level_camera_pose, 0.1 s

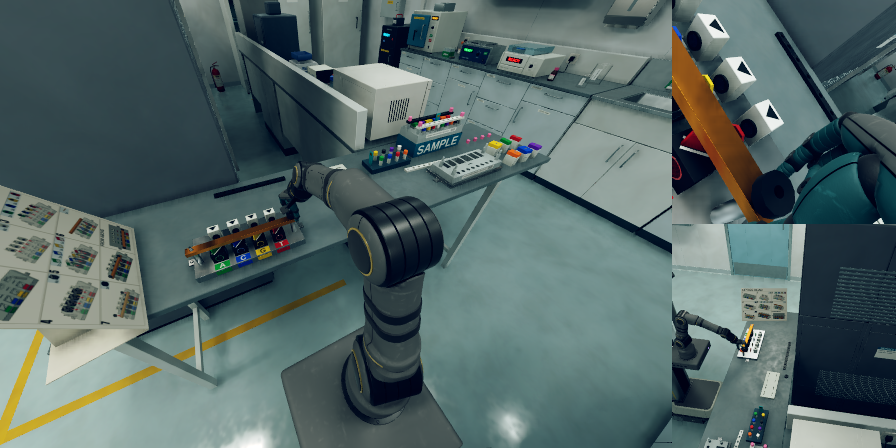R -139 482 509, 2 100 1, -67 0 74, 24, tips 13 14 104, 13 65 106, 6 36 62. Base. Camera 584, 0 72 70, 100 0 0
R465620377502600501433500574024t500500500i500500500m500500500 B500500500

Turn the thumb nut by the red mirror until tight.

R465620378500600502403499525024
